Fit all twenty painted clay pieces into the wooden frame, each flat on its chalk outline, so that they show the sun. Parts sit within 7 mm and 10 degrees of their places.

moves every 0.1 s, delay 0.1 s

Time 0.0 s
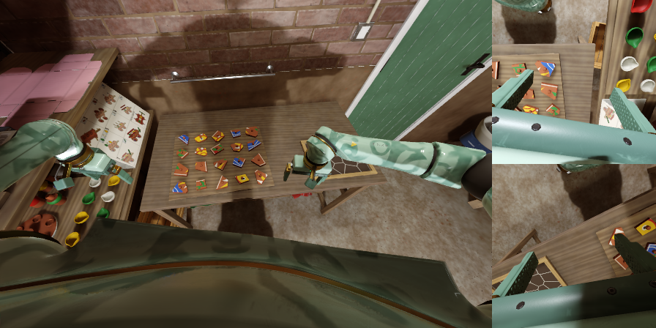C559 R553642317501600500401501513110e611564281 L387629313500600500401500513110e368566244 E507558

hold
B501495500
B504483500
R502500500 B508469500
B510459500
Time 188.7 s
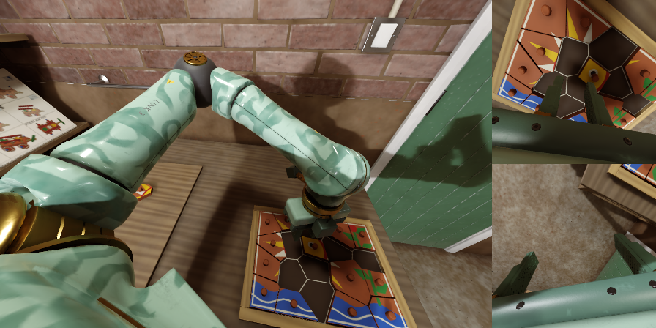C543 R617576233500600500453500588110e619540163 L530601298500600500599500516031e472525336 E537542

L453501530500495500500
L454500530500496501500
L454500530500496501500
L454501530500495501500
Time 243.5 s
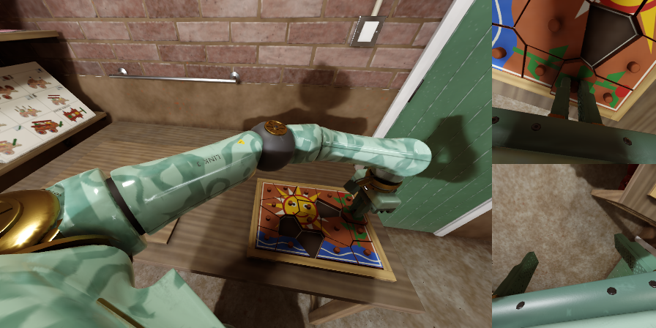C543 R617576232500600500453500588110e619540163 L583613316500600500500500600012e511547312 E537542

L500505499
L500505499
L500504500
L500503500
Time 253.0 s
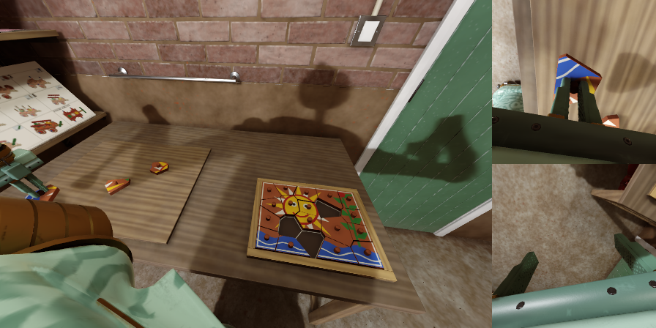C543 R617575232500600500453500588110e620540163 L347602332498600501526500597013e375566265 E537542

L555500503499492498500e498493488
L555499504500492498500e497490493
L555499503500492499500e497489497
L555499504499492499500e497489502
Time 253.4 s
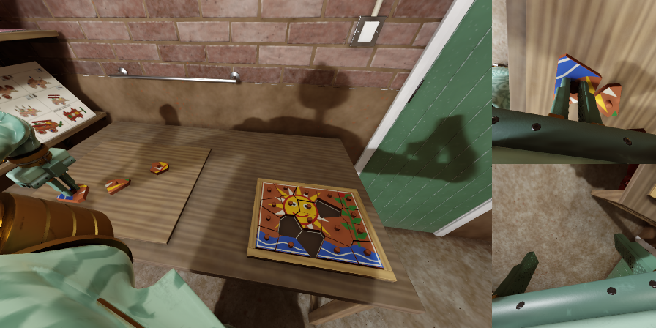C543 R617575232500600500453500588110e620540163 L371602333499600500515500599013e374562261 E537542

L554499504499492499500e497489508
L554500503500492499500e498490512
L555499504500492499500e498489517
L555499504500493499500e498486522
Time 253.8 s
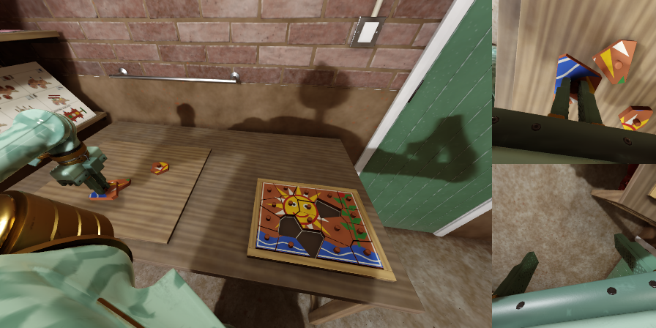C543 R617576232500600500453500588110e620540163 L394603334499600500503500600013e373558266 E537542

L555499504500493499500e499487526
L554499503500492499500e502488532
L554499504499492499500e505487539
L555499504499492499500e508488543
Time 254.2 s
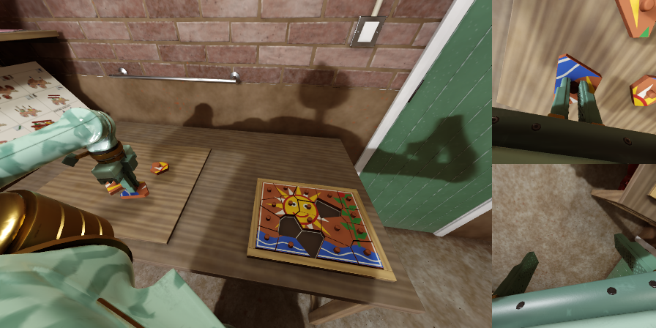C543 R617576232500600500453500588110e620540163 L418603335499600500491500600013e374552280 E537542

L555499504500492499500e512489545
L554499504500492499500e516487547
L555499503500493500500e522487550
L555499502500493500500
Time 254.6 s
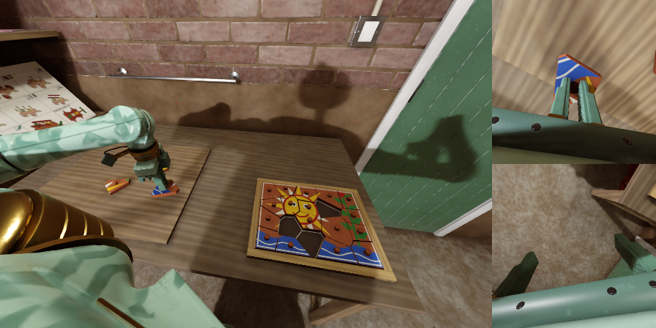C543 R617576232500600500453500588110e620540163 L441603337500600500480500598013e381546300 E537542

L555499499500492499500
L554499495500492499500
L554499492500492499500
L553499488500492499500e544488540
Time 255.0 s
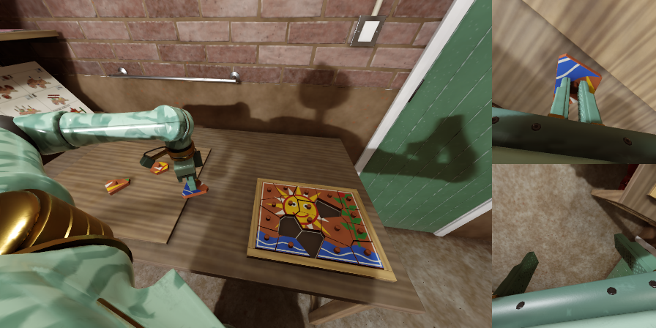C543 R617576232500600500453500588110e620540163 L464603335499600500469500595013e396542320 E537542

L552499483500492500500e545489536
L551498480500492500500e548489532
L550499477500493499500e552490528
L550499476500493499500
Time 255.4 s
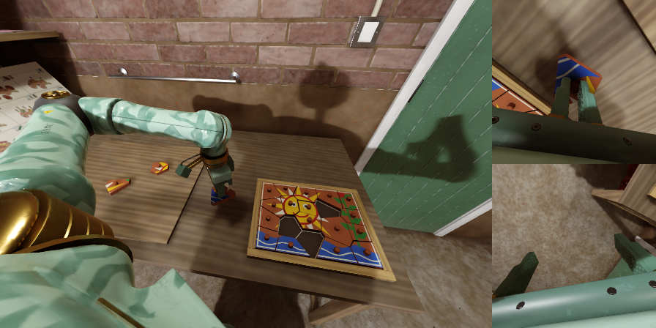C543 R617576233500600500453500588110e620541163 L487603328499600500458500591013e418538335 E537542

L550499476500492499500
L550498476500492499500
L549499476500492499500
L550499476500492499500
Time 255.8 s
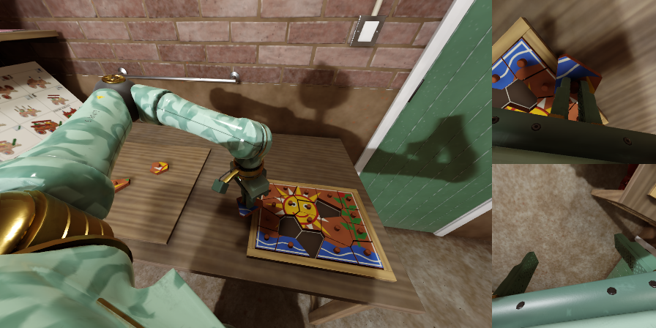C543 R617576232500600500453500588110e619540163 L507603317499600500448499585013e443534341 E537542

L550499476500492499500
L550499476500492499500
L548501477500493499500
L544504479500493499500
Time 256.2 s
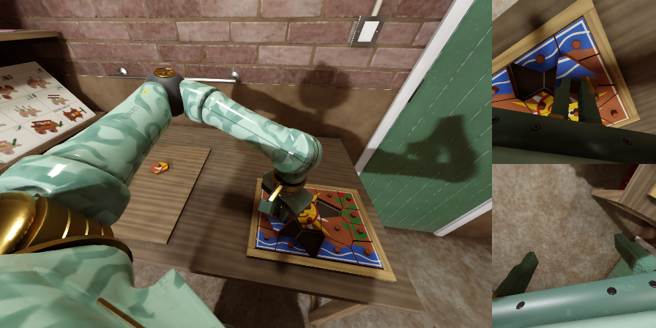C543 R617576232500600500453500588110e619540163 L528603306499600500438499579013e468531339 E537542

L538506482500492499500
L529510486500492499500
L520513491500492499500
L511512495501494499500
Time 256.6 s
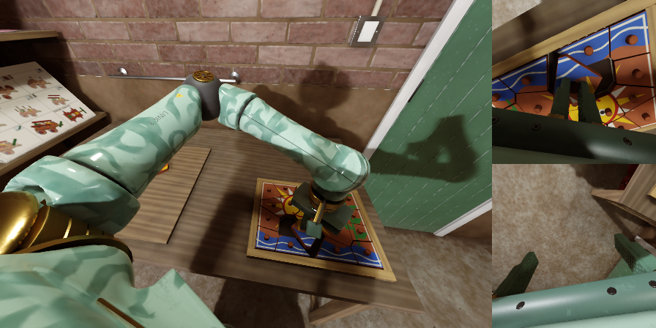C543 R617576232500600500453500588110e619540163 L542607299499600500430500571013e482533334 E537542

L505510498501495499500
L502506499
L500503500
hold
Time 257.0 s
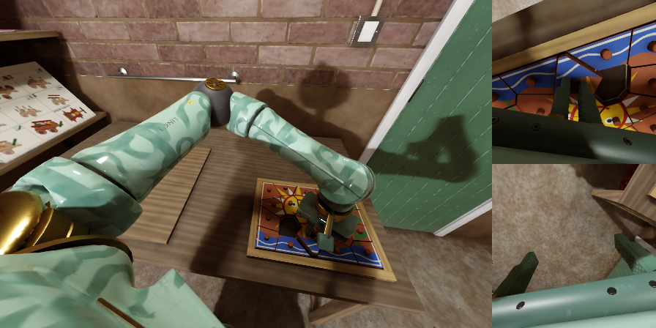C543 R617576232500600500453500588110e619540163 L545611298500600501426500567013e484535333 E537542

hold
hold
L501500500
L501503500
L501505500
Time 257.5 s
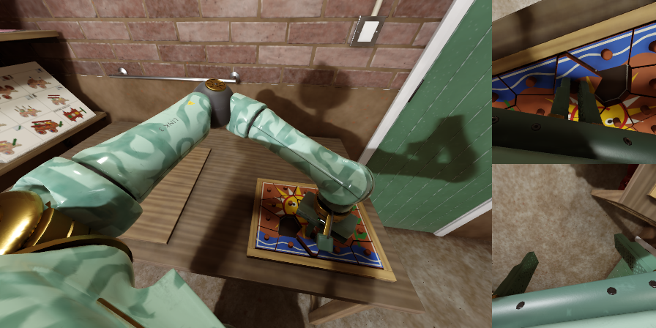C543 R617576232500600500453500588110e619540163 L545611298500600501426500567013e484536333 E537542

L500505500
L500505500
L500505500
L500504499
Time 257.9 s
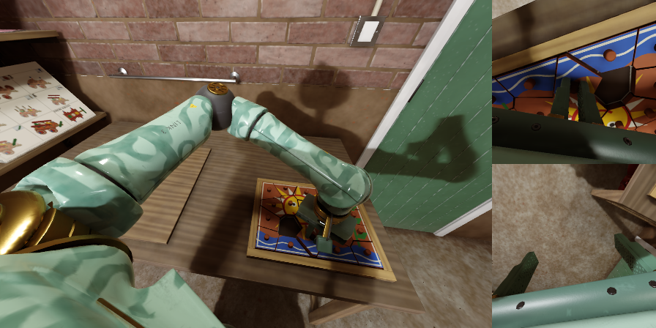C543 R617576232500600500453500588110e619540163 L545614298500600501426500567013e485537333 E537542

L500503499
L500503499
L500503499
L500502500
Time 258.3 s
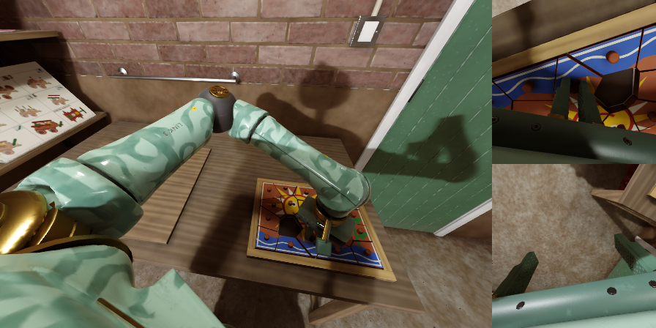C543 R617576232500600500453500588110e619540163 L545616298500600501426500567013e485538333 E537542

L500502500
L500502500
L500499500
hold
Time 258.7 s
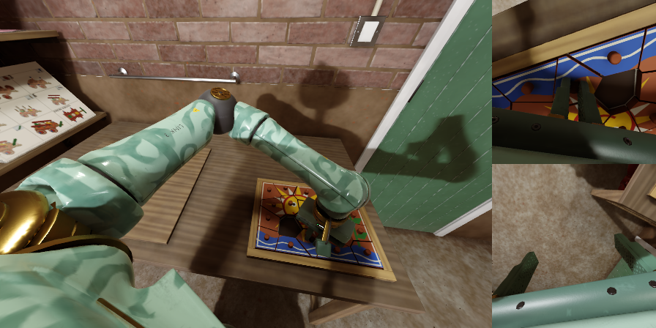C543 R617576232500600500453500588110e620540163 L546617298500600501426500567013e485539333 E537542

hold
L499499499
hold
hold
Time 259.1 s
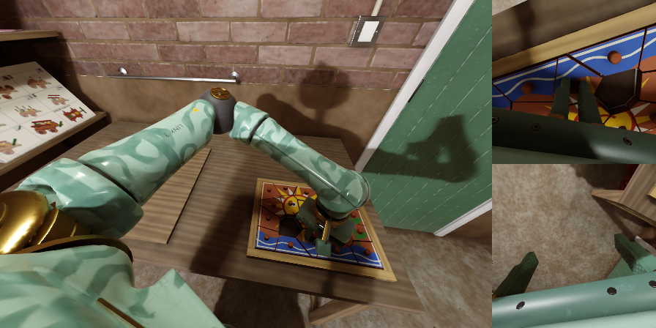C543 R617576232500600500453500588110e619540163 L545616298500600501426500567013e485539333 E537542

L500500500500500500519
hold
hold
hold
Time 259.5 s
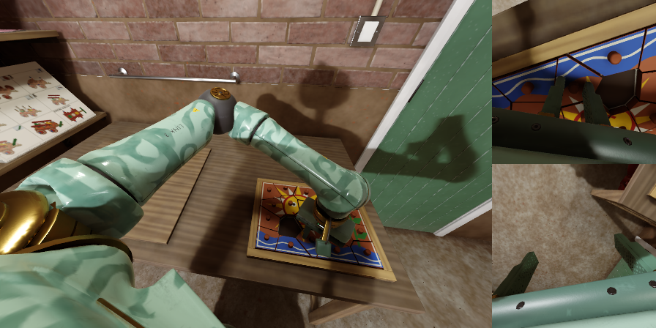C543 R617576232500600500453500588110e619540163 L546617298500600501426500567032e485539333 E537542

L499498499
L499490499
L499481500
L493473504500502500500
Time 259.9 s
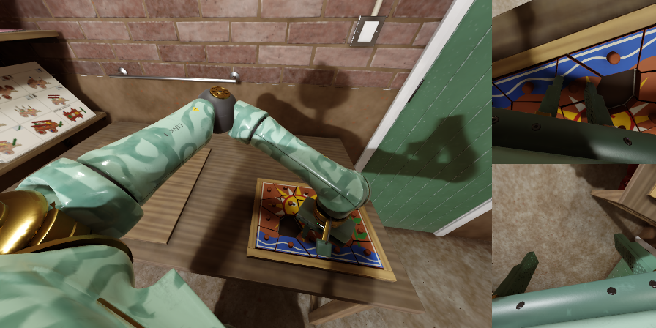C543 R617576232500600500453500588110e619540163 L545614298500600501426500567032e485536333 E537542

L485468508500505500500
L473472514499508500500
L461481521499510501500
L455491524500511501500
